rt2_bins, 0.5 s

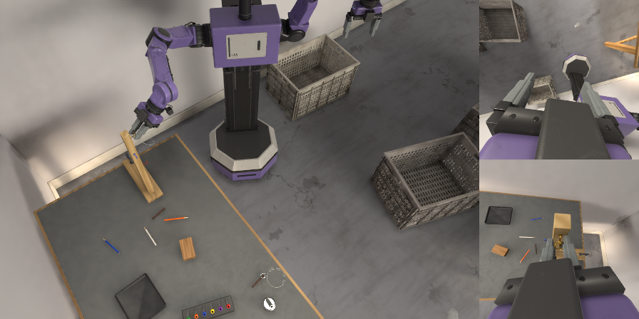R 679 -489 441, 33 -66 -67, -75 -62 24, 19. L 432 398 641, 0 0 -100, 0 -100 0, 94. Base. Camera 1523 -168 1503, -54 5 -84, 10 99 -1

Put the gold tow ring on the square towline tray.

0 127 130 138 144 138 129 211 128 128 128 128 128 128 0 128 128 128
